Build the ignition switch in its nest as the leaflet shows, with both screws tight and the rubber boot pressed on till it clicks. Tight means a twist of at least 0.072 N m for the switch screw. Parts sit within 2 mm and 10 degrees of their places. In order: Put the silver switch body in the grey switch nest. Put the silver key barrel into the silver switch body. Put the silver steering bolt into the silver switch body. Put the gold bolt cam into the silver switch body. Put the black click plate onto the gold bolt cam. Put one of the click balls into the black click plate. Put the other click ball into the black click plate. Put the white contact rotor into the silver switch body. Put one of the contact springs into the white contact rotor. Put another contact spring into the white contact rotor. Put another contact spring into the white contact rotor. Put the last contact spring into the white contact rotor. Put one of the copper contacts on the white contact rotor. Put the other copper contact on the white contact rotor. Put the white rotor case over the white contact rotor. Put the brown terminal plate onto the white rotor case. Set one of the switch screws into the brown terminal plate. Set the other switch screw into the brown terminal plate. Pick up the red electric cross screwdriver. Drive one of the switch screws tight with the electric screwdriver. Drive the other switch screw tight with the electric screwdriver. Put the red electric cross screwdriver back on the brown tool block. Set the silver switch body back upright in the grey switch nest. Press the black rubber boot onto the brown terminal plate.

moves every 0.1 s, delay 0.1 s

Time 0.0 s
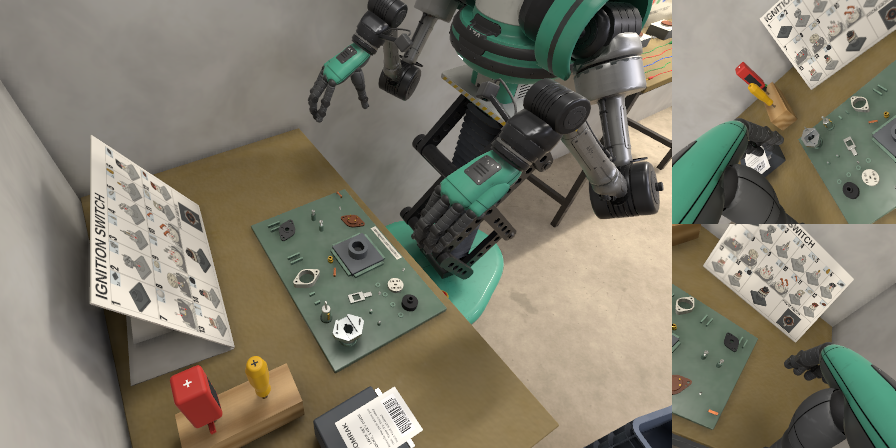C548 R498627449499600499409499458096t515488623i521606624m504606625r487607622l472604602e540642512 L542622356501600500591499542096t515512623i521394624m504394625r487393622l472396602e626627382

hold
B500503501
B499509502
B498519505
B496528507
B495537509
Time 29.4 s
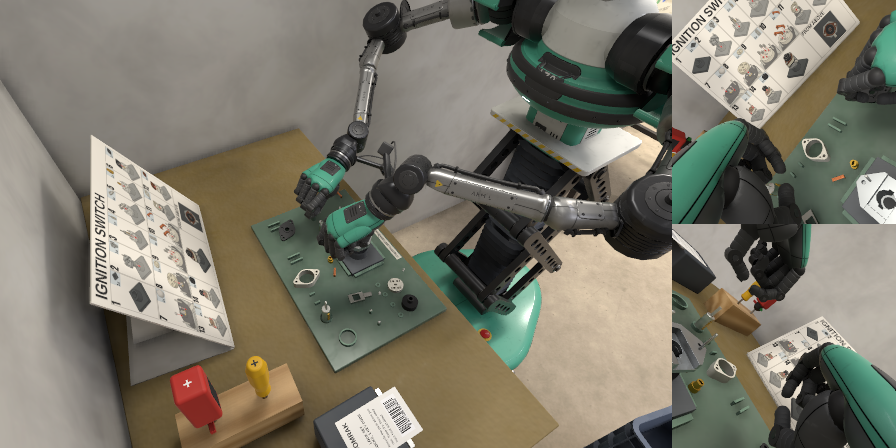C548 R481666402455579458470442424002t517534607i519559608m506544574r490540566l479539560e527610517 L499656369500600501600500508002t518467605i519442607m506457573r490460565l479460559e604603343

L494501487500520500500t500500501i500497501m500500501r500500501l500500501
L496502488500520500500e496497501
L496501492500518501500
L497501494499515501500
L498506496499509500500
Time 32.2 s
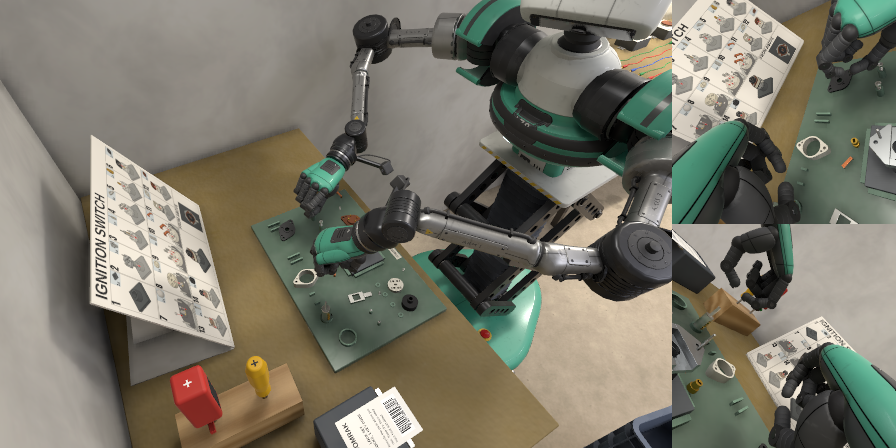C548 R481665402455578458470442425002t517534607i519559608m506544574r490540566l479539560e520620522 L496660362500600500595500470003t518466606i519440608m506457574r490460566l479461560e600620335

Re495513504 Le496517492
Re495513504 Le495517492
R500500500e495514504 L500500501e495518492
Re495515504 Le494518493
Re495515503 Le494517493
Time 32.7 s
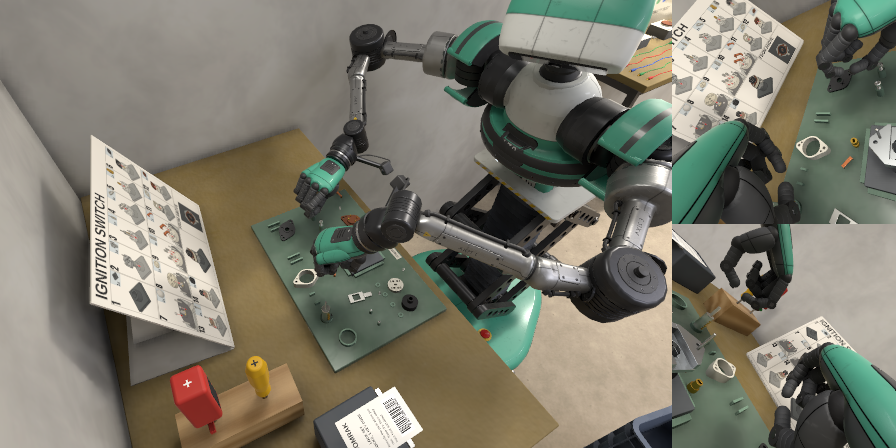C548 R481666402455578458470442425002t517534607i519559608m506544574r490540566l479539560e517628524 L496660362500600500595500470003t518466606i519440608m506457574r490460566l479461560e598629331

R500499500e496513503 Le495515494
R500500500500500499500e497511502 L501500500e495512495
Re498509501 L500500500e496509497
Re498508501 Le497508498
R500501500
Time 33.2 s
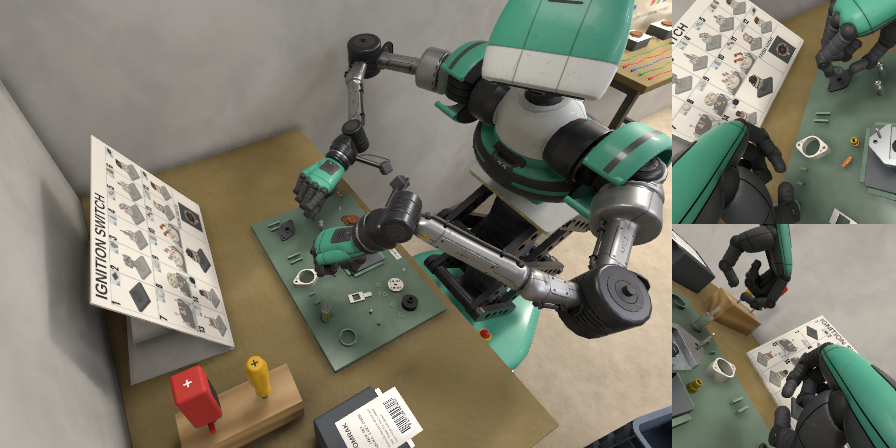C548 R481666402455579458469442425002t517534607i519559608m506544574r490540566l479539560e516633525 L496660362500600500595500470003t518466606i519440608m506457574r490460566l479461560e596635329

Re499504500 Le498504499
hold
hold
hold
hold
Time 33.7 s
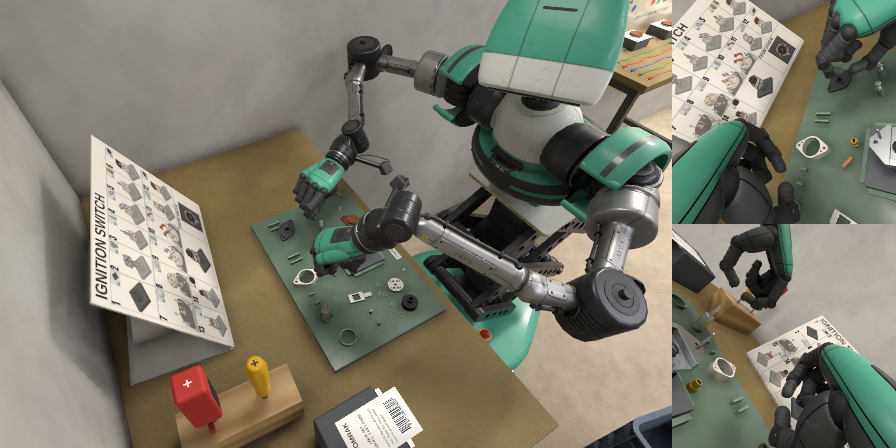C548 R480666402455579458469442425002t517534607i519559608m506544574r490540566l479539560e516634525 L496660362500600500595500470003t518466606i519440608m506457574r490460566l479461560e595636328

hold
L499499497500502500500
L498497495500504500500
L497497495500508500500
L498501496500511500500
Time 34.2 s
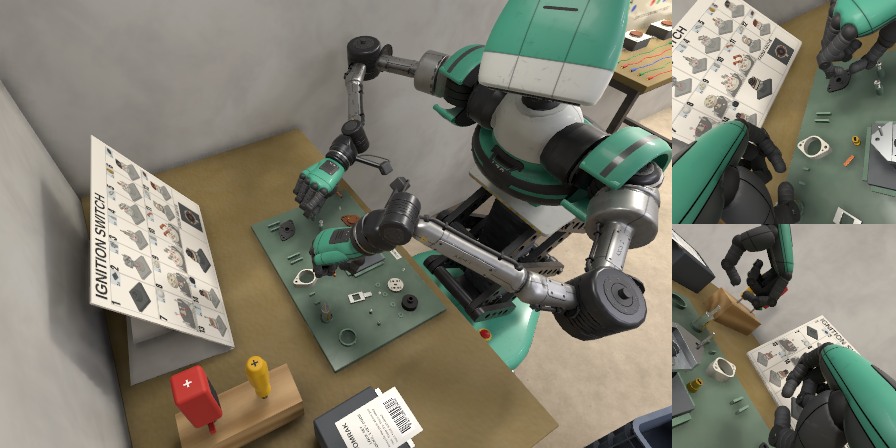C548 R480666402455579458469442425002t517534607i519559608m506544574r490540566l479539560e516634525 L495659361500600500593500464003t518466606i519440608m506457574r490460566l479461560e594636329

L497506493500515500500
L496509491500517500500
L495509490500518500500
L495509490500518500500
L495509489500518500500
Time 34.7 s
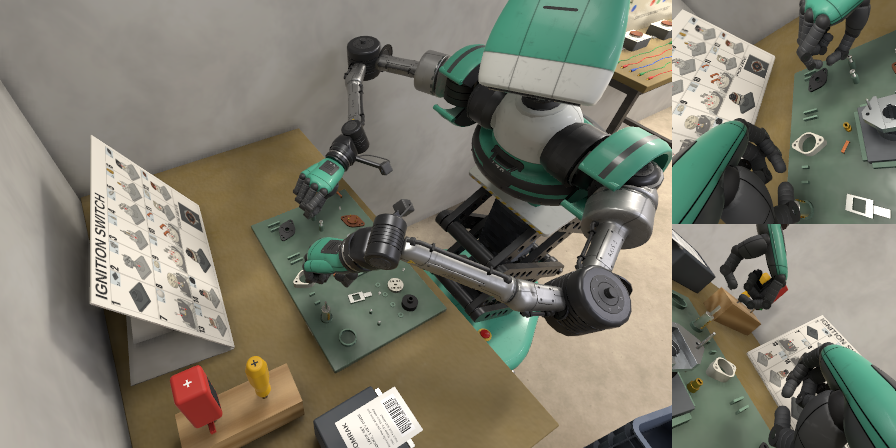C548 R480666402455579458469442425002t517534607i519559608m506544574r490540566l479539560e516634525 L493663356500600500579500439003t518466606i519440608m506457574r490460566l479461560e590638332

L495509489500518499500
L495510489500518499500
L495509490500518500500
L496507491500516500500
L497506493499514500500
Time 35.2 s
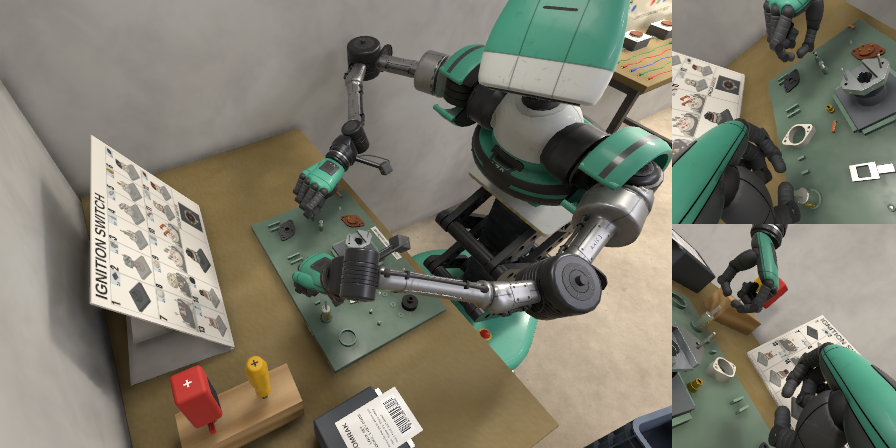C548 R480666402455579458469442425002t517534607i519559608m506544574r490540566l479539560e516634525 L491667351501600501557500418003t518466606i519440608m506457574r490460566l479461560e582637339

L498507496499509500500
L498508497
L499505498500501500500
L500502499
hold
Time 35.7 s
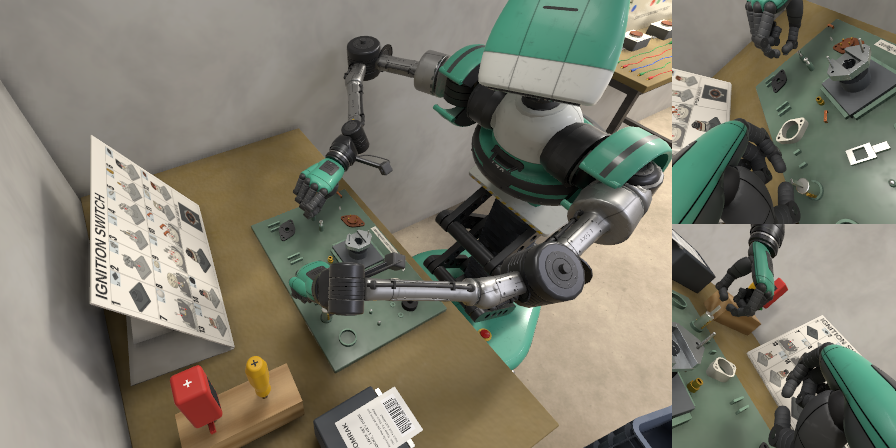C548 R480666402455579458469442425002t517534607i519559608m506544574r490540566l479539560e516634525 L490670350501600501549500413003t518466606i519440608m506457574r490460566l479461560e579637342

hold
L501503500499499501500
L501505500
L501507500
L500505501
hold
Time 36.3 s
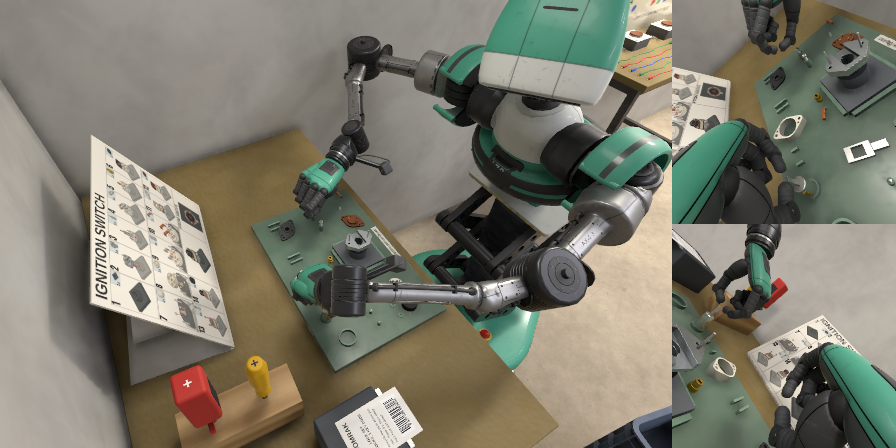C548 R480666402455579458469442425002t517534607i519559608m506544574r490540566l479539560e516634525 L490672350500600500550500413003t518466606i519440608m506457574r490460566l479461560e580638341

hold
L501500500
hold
hold
Lt500495500i500505500
hold
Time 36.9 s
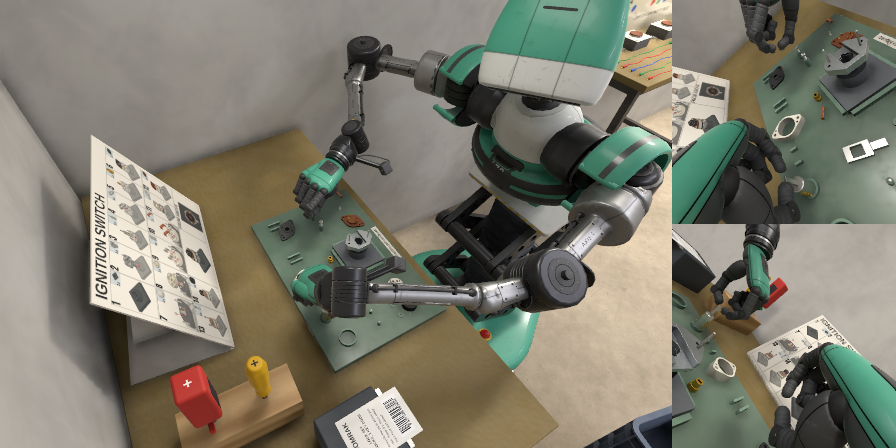C548 R480666402455579458469442425002t517534607i519559608m506544574r490540566l479539560e516634525 L490673350500600500550500413002t518465606i519441608m506457574r490460566l479461560e580639341

Li500505500
Li501505500
Li501505499
Lt500502500i500501499
Lt500499498i500502498m500500498r500500498l500500498
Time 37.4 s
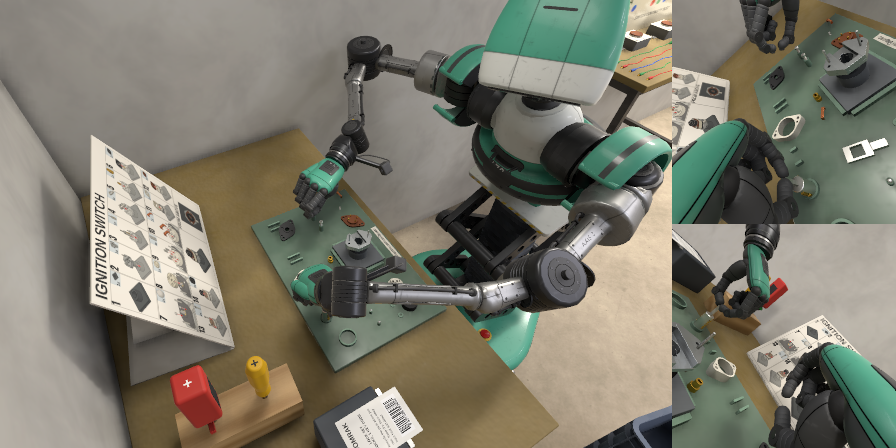C548 R480666402455579458469442425002t517534607i519559608m506544574r490540566l479539560e516634525 L490673350500600500550500413000t518463607i519446608m506457574r490460566l479461560e580639341

L500500500t501496497i501504497m500500497r500500497
Lt501495497m500500497r500500497l501500497
Lt501494497i501506497m500500497r500500497
Lm500500497r500500497l501499498
Lm500500497r500500497l500500498
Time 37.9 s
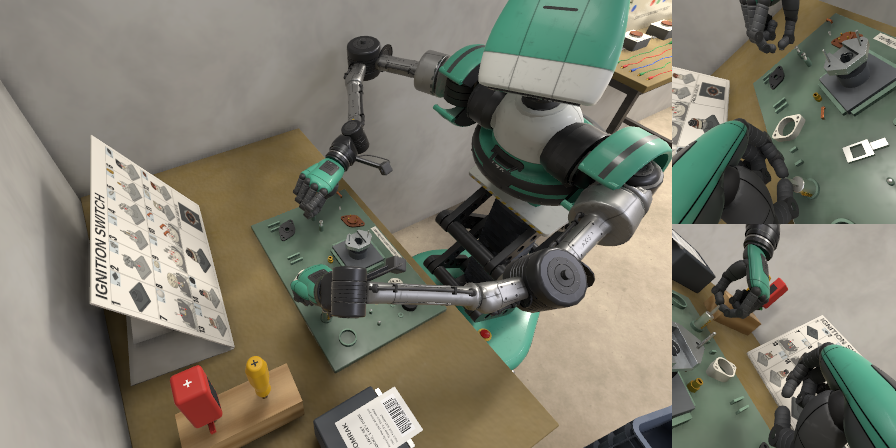C548 R480666402455579458469442425002t517534607i519559608m506544574r490540566l479539560e516634525 L490673350500600500550500413000t518463606i519447608m506456569r490460562l479460556e580639341

L500498500m500500497r500500497l500500498
L500496500m500500497r500500497l500500498
L500494500500500501500
L501492500i501505497m500500497r500499498l500499498
L501492500
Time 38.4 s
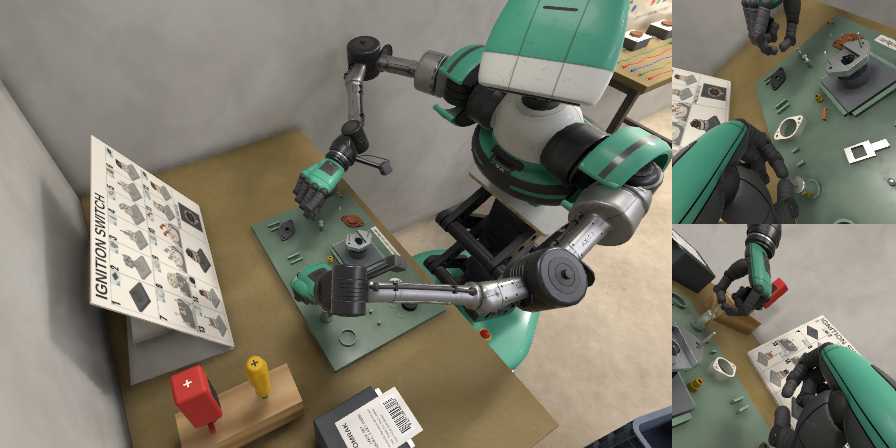C548 R480666402455579458469442425002t517534607i519559608m506544574r490540566l479539560e516634525 L490671350499600500550500413000t518463606i519447608m507456565r490460558l479460553e580638341

hold
Lt500493497i501506497m500499499r499499499l500499499
hold
hold
L503496507t501493496r500499499l500500499
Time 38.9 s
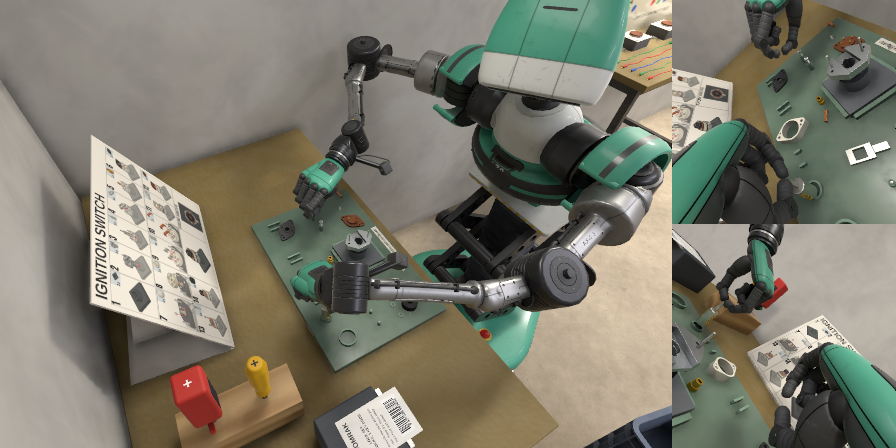C548 R480666402455579458469442425002t517534607i519559608m506544574r490540566l479539560e516634525 L490670350499600500550500413000t517463606i519447608m507455563r490458557l478458551e580638341

L506492515e507500492
R501499500 L511487525501500500500e511501489
L515484533e512502488
L518480541502500500500e512502489
L520478545
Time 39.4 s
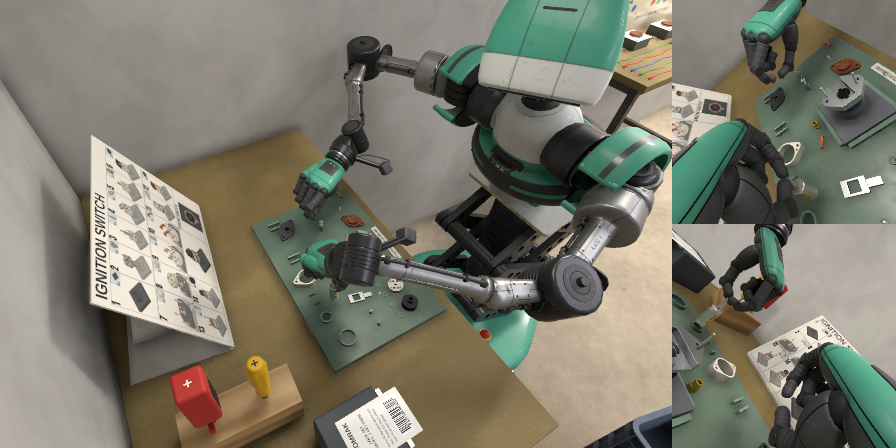C548 R481666402455579458469442425002t517534607i519559608m506544574r490540566l479539560e515634525 L496664363499600500550501414000t517463606i519447608m507455563r490458556l478458551e585639336

L520476547502500499500
L520477548
L519478546502500500500
L518481542
L513496528
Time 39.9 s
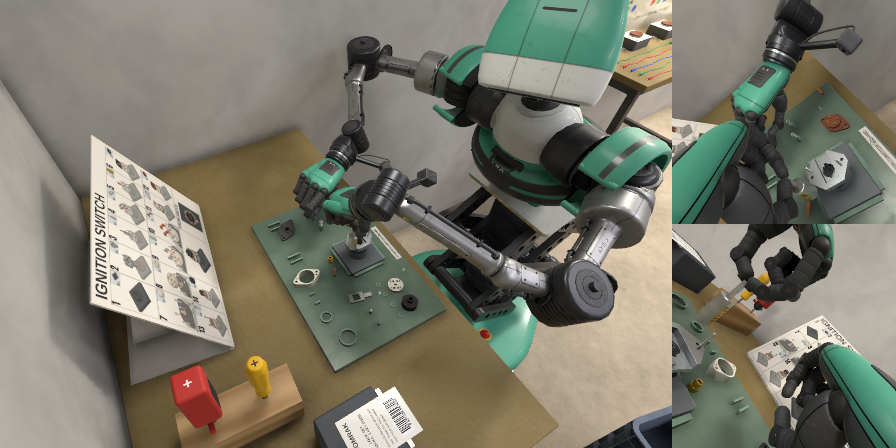C548 R481666402455579458469442425002t517534607i519559608m506544574r490540566l479539560e516634525 L506652386499600502550503414000t517463606i519447608m507455563r490458556l478458551e587638334

L507512515e504505498
L502519504
L501515501
L500508500501500500500
hold
